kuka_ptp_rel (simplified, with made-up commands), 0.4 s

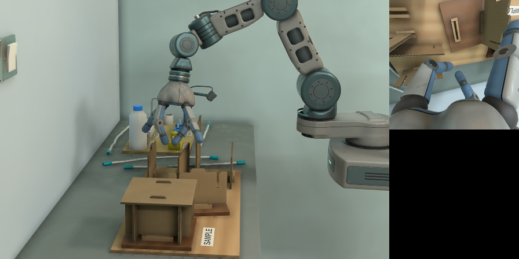R joints -15 10 20 103 -21 49 -23, 619 174 161, 10 25 -96, 68 69 24, 13, tips 0 -16 157, 124 0 138, 0 15 158, -124 0 138. Torso joints 586. Base. Camera 333 1872 651, 12 -96 -26, -99 -13 1

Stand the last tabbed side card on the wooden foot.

PTP_REL {A1 8.12, A2 4.39, A3 17.20, A4 -24.53, A5 -21.34, A6 11.38, A7 38.77}
GRIP(12.6)
